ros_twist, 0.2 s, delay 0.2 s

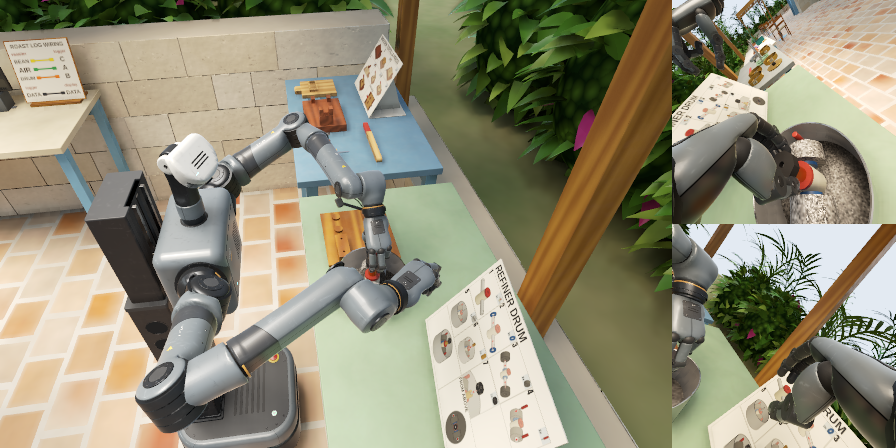R 568 -280 290, 41 29 -87, 71 50 50, 36, tips 17 20 123, 26 73 125, 6 73 125, -13 41 66. L 510 -59 142, 0 0 -100, -10 100 0, 33, tips 16 -20 123, 26 -69 125, 6 -70 125, -14 -42 56. Base. Camera 325 -835 1011, 8 73 -67, 99 -12 -2

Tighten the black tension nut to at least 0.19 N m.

right_twist: {linear: {x: 0.000, y: 0.000, z: 0.000}, angular: {x: 0.00, y: 0.00, z: 0.00}}
right_gripper: {position: 0.036}
right_thumb: {thumb_x: 0.000, thumb_y: 0.000, thumb_z: 0.000}
right_index: {index_x: 0.000, index_y: 0.000, index_z: 0.000}
right_middle: {middle_x: 0.000, middle_y: 0.000, middle_z: 0.000}
right_ring: {ring_x: 0.000, ring_y: 0.000, ring_z: 0.000}
left_twist: {linear: {x: 0.001, y: 0.006, z: 0.000}, angular: {x: 0.02, y: 0.01, z: -1.95}}
left_gripper: {position: 0.018}
left_thumb: {thumb_x: 0.000, thumb_y: 0.000, thumb_z: 0.000}
left_index: {index_x: 0.000, index_y: 0.000, index_z: 0.000}
left_middle: {middle_x: 0.000, middle_y: 0.000, middle_z: 0.000}
left_ring: {ring_x: 0.000, ring_y: 0.000, ring_z: 0.000}
cmd_vel: {linear: {x: 0.000, y: 0.000}, angular: {z: 0.00}}
